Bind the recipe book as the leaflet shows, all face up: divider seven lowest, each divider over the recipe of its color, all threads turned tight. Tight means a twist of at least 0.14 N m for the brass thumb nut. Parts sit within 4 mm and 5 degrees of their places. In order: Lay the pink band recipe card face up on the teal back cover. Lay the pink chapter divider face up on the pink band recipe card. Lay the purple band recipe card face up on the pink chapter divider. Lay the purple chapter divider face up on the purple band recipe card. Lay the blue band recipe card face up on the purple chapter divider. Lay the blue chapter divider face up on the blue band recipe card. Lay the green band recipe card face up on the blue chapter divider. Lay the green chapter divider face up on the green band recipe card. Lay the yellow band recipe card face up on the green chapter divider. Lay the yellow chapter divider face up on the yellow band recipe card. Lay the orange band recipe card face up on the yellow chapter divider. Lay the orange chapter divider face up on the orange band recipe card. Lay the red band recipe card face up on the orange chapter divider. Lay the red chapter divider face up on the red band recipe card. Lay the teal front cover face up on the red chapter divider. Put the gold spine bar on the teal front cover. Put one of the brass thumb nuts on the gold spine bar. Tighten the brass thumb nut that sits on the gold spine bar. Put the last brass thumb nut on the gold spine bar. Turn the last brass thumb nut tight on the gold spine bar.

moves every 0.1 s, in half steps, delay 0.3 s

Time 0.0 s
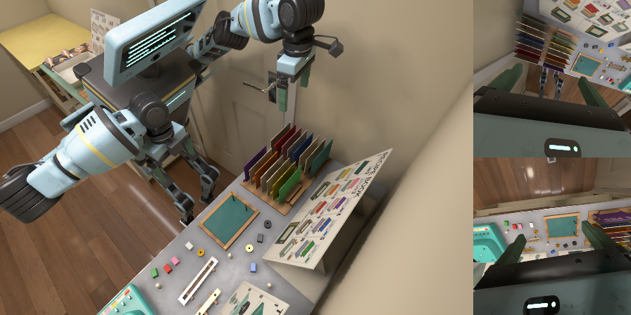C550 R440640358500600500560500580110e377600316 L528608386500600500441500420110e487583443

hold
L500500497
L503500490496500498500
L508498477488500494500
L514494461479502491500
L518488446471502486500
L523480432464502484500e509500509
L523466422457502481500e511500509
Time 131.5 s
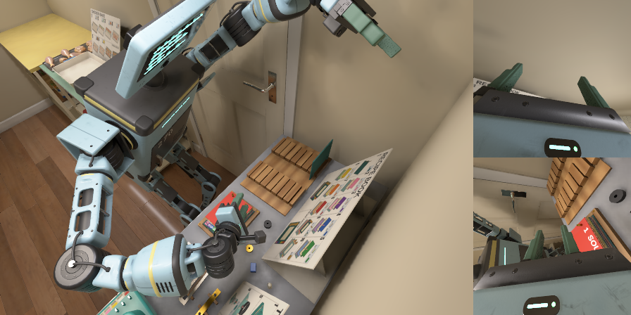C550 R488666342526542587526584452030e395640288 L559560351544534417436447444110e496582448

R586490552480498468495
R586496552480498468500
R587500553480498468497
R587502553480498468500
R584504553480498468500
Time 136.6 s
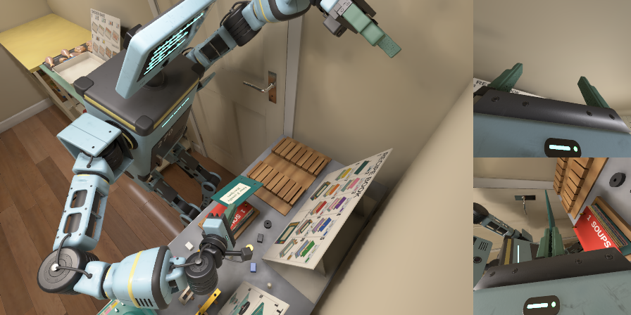C550 R477665333529530591512593465003e385641287 L559560351544534417436447444110e496582448

R489556495517504524500
R494540499510502515500
R498524501
R500512500501500502500
hold
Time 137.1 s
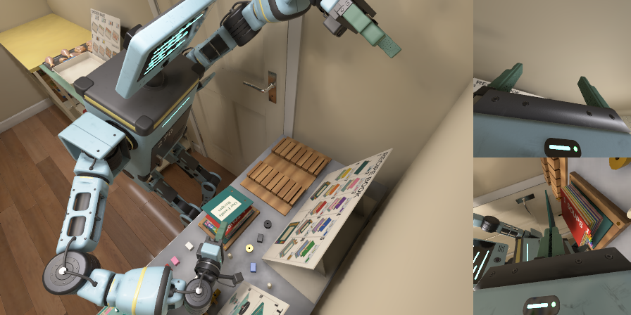C550 R469681328526519595488598484003e382647288 L559560351544534417436447444110e496582448

hold
R501504502498500501500
R501512502497500502500
R501518502
R500520500
hold
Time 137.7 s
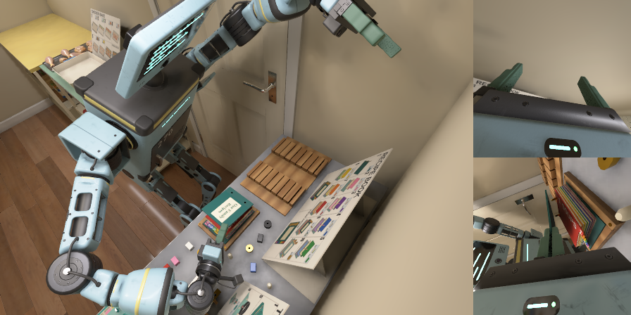C550 R469684328526519595486598484003e383649288 L559560351544534417436447444110e496582448

R500504500
hold
hold
R500500500500500500527
hold
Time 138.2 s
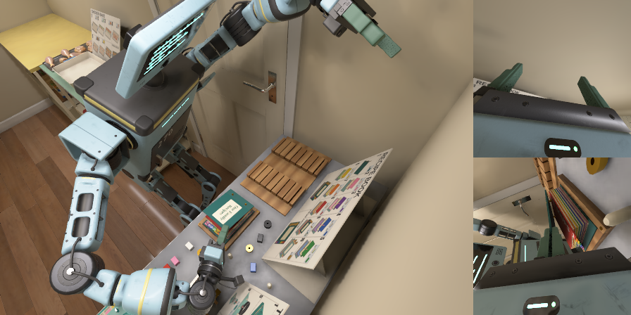C550 R469687328526520595485597483003e384650289 L559560351544534417436447444110e496582448

hold
hold
R498500497500500500508
R487500489
R476500483
R460498475e470484496
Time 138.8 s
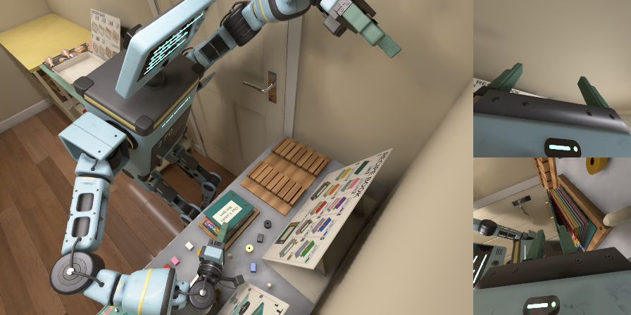C550 R469687328526520595485597483030e384650289 L559560351544534417436447444110e496582448

R455490471e465478496
R471462479
R487442489497498500500
R491460474476494490500
R486494453454490481500
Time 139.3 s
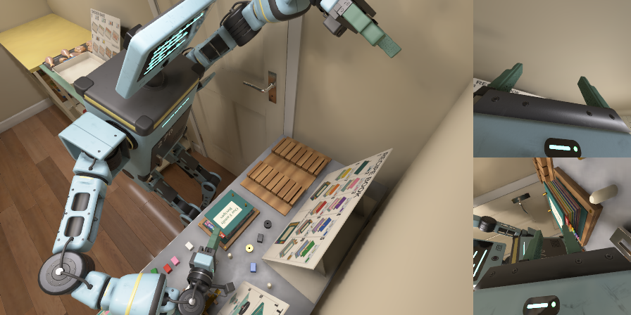C550 R462686323526520594485597483038e378647288 L559560351544534417436447444110e496582448

R483512438445486478500
R482514437442482480500
R482512437443480482500
R482512437444476483500
R482512434445474485500
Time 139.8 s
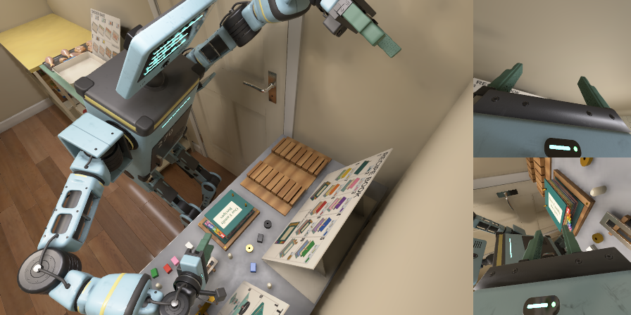C550 R458680313523543587498590456038e373640287 L559560351544534417436447444110e496582448

R481510432445470488497
R481510432445468492500
R481508432447466494500
R481506432449464497500e502482499
R480508431448464500500
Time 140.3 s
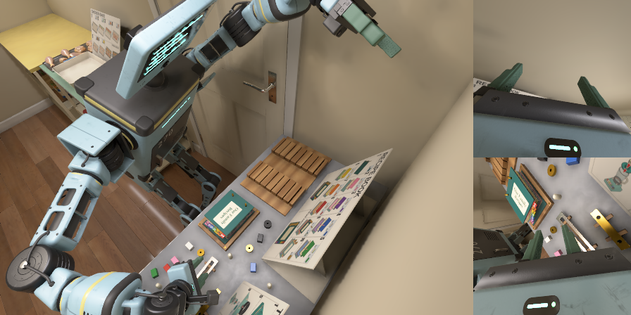C550 R453683295516579559525554420035e371636287 L559560351544534417436447444110e495582448

R480510431449464504500
R481520435453462506500
R488546452465460506500
R493570473480464502500
R496574491491478501500
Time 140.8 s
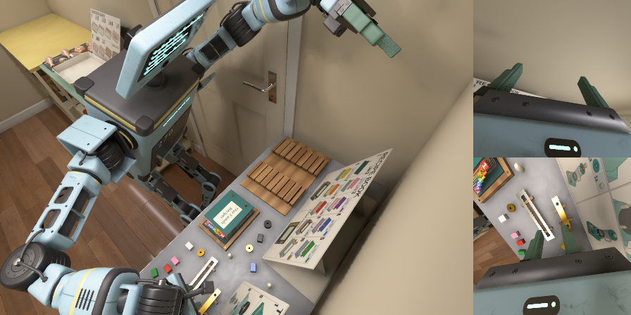C550 R448685277504598518554513417035e371633287 L559560351544534417436447444110e496582448

R498560497
R500532500
hold
hold
hold
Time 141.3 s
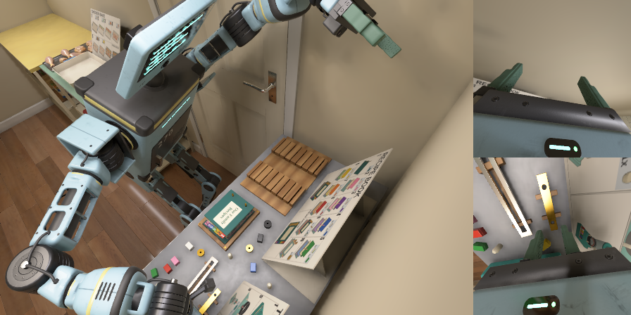C550 R446701269500600500573500432035e371636287 L559560351544534417436447444110e496582448

R500514497
R503526493
R501524494
R502512499500500500465
R500504500
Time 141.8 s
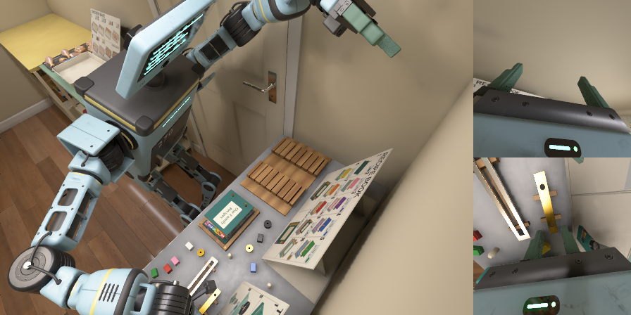C550 R446704269500600500573500431035e372637287 L559560351544534417436447444110e496582448

hold
R500500500
hold
hold
R500496500
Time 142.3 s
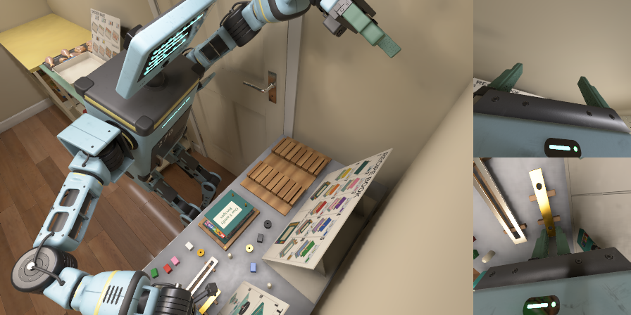C550 R446706269500600500573500431015e373638287 L559560351544534417436447444110e496582448

R500476500
R500454500
R500446500
R503444505500496500500
R515442528500478500500
R529442555500458500500e518480497
R539458575500450500500
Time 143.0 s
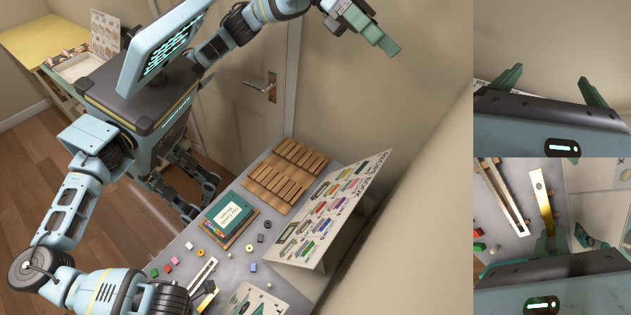C550 R446698269500600500573500431015e372636287 L559560351544534417436447444110e496582448

R543478585500448500500
R544494586501448502500
R545500588503448500500
R545502591502448499500
R545500591500448500500
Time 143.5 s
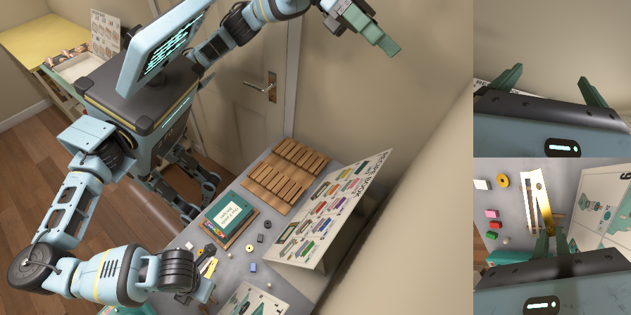C550 R454686284500600499592500461015e377633287 L559560351544534417436447444110e496582448

R545500588500450500500
R545502588502450499500e569500510
R545502588502448499500e571496513
R545500588502448499500
R545502588500448500500
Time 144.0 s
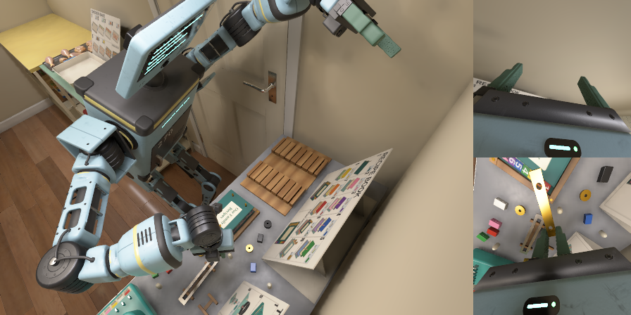C550 R466686308500600500600500509015e392634287 L559560351544534417436447444110e496582448

R545502588500448500500
R547502590502450499500
R543504585502454499500
R530512560500470500500
R516520530
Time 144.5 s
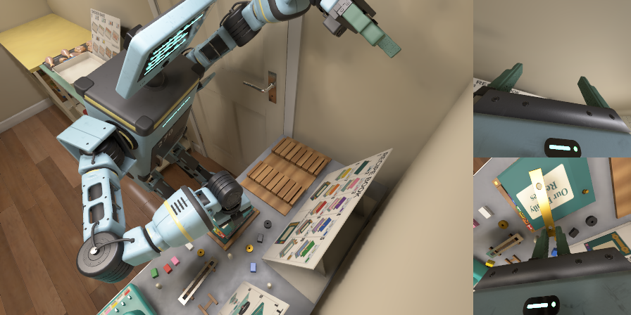C550 R478687332500600500583500556015e413635293 L559560351544534417436447444110e496582448

R505516511
hold
R500500500
hold
R501500502
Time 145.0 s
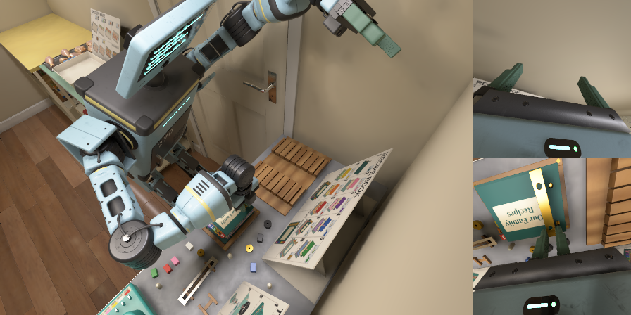C550 R485690346500600500569500573015e424637299 L559560351544534417436447444110e496582448

R510502507501500502500
R516504513501502502500
R514504512501502502500e518496512
R506504505
R503506500
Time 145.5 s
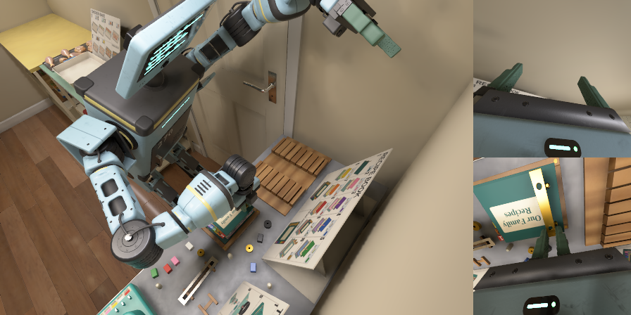C550 R487690347499600501569500573015e425637300 L559560351544534417436447444110e496582448

R500512500
R500514500
R500512500
R500506500
R500502500
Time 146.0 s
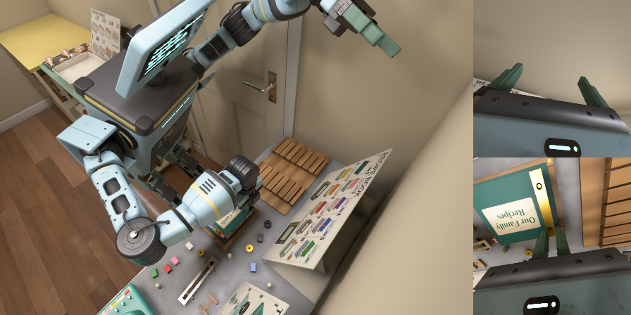C550 R488693348499600501569500572015e427638301 L559560351544534417436447444110e496582448

hold
hold
R500500500500500500519
hold
hold
hold
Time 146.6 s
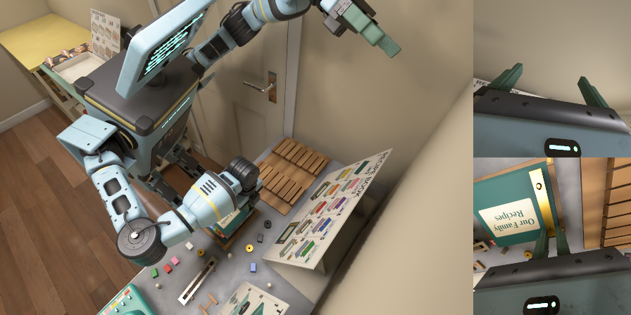C550 R488694348499600501569500572015e427639301 L559560351544534417436447444110e496582448

R500496500
R500476500
R500458493500502500500
R497464458500510500500
R494482419500520500500
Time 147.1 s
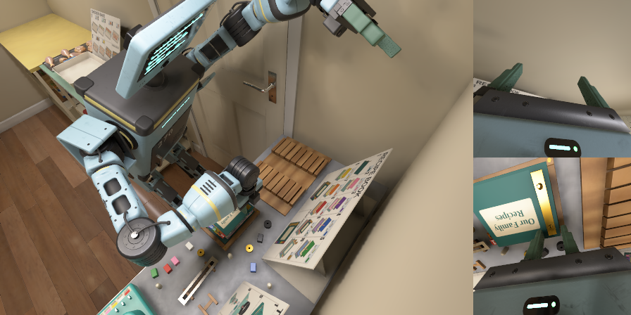C550 R488693348499600501569500572034e427638301 L559560351544534417436447444110e496582448

R492490400500524500500
R492492400499524498500
R493504407499524498500
R494522419500526500500
R496552449498526501500e480514492
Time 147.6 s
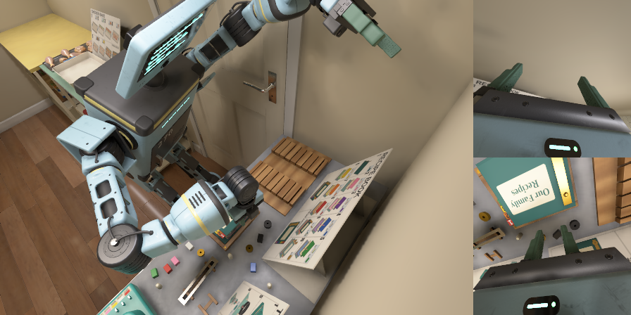C550 R487686331499600501579500561034e420635296 L559560350544534417436447444110e496582448

R499572481497524500500
R499570498
R500554500500504500500
R500530500
hold
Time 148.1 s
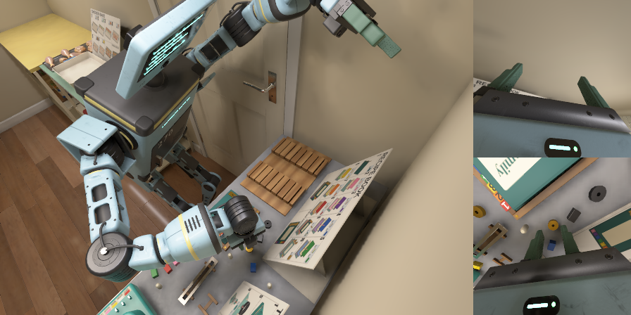C550 R486698317500600500591500542034e413638293 L559560351544534417436447444110e496582448

hold
hold
R504512499
R506522498
R504520499
R502510499499500498466
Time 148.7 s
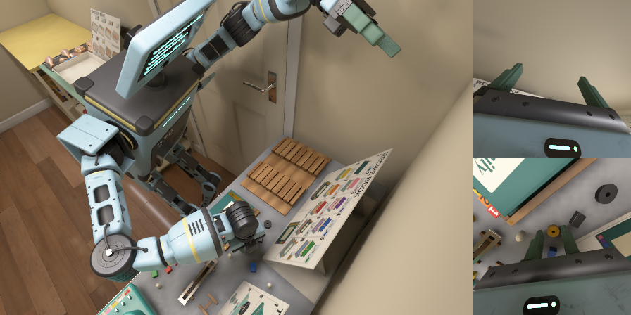C550 R486703317500600500591500542034e413641294 L559560351544534417436447444110e496582448

hold
hold
hold
hold
hold
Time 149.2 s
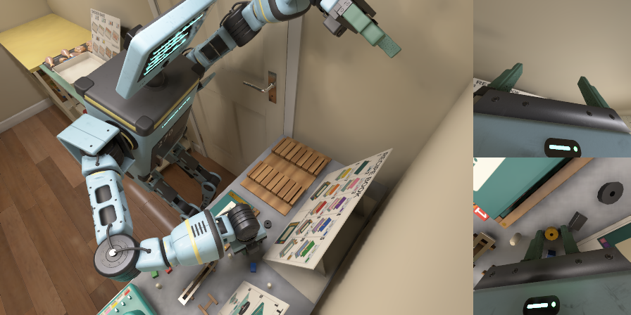C550 R487707316500600500591500542034e413643294 L559560351544534417436447444110e496582448

hold
hold
R500498500
R500478500
R500456500
R500444500
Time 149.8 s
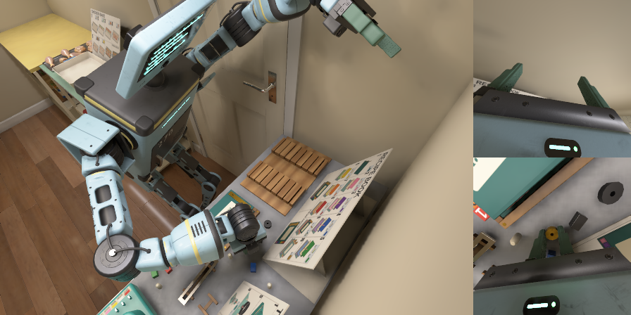C550 R487707316500600500591500542022e413643294 L559560351544534417436447444110e496582448

R501442504
R501432522
R501428546501500502500
R502452572e531476512
R504484593e540488518
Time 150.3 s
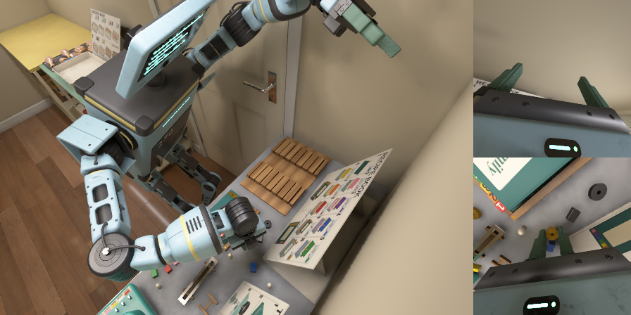C550 R487696317501600500591500542022e413639293 L559560351544534417436447444110e496582448

R505500600
R502506596
R503514569
R502522538
R500516514
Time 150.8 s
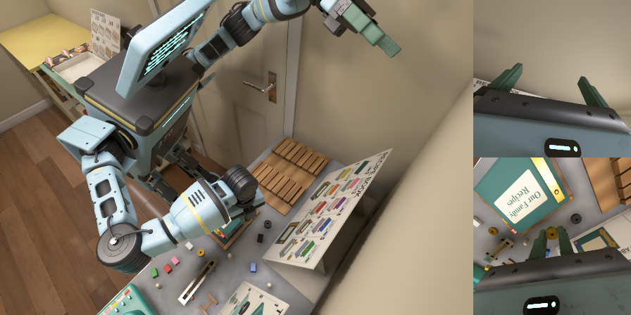C550 R487686337500600500591500541022e421634297 L559560351544534417436447444110e496582448

hold
R500500500
hold
R498500501
R494502512
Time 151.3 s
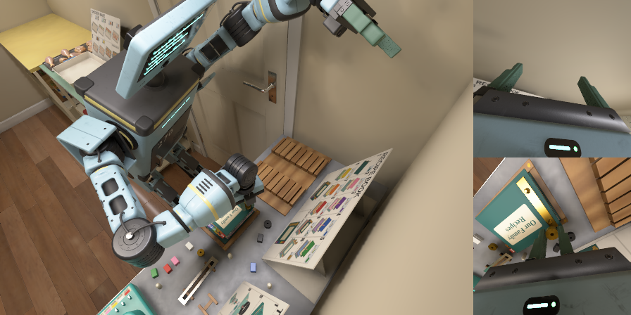C550 R488689347500600500591500541022e426637300 L559560351544534417436447444110e496582448

R489504523497500500500
R491504519
R496504508
R500506500
R500508500
R500508500
